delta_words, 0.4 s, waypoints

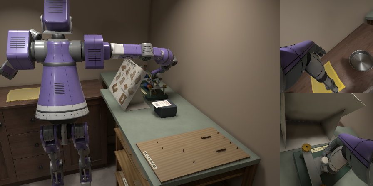R 141 615 1625, -2 100 -3, -89 0 46, 22, tips 15 26 124, 24 63 126, 6 63 125, -10 43 56. L -705 479 1679, 0 100 0, 22 0 -98, 96, tips 15 12 123, 21 -106 124, 4 -106 125, -13 -107 122. Base. Camera 725, 2 39 92, 100 -4 0

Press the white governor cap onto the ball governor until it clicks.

R up 3 open 3t500501500i500504500m500504500r500498509 L right 0 B500500500
